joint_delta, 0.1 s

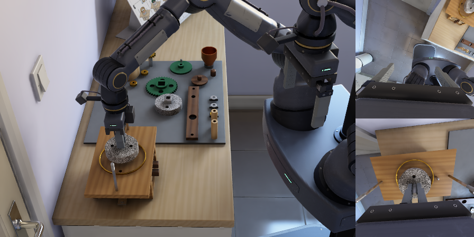R joints 1 52 19 69 -37 70 45, 588 -138 155, 0 0 -100, -30 -95 0, 12. L joints -23 -11 7 87 -17 112 24, 268 220 493, 0 0 -100, 0 -100 0, 110. Torso joints 583. Base. Camera 653 864 1070, -17 -74 -65, -97 25 -4

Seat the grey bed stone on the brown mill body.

R500503499496499498498489 B500500500
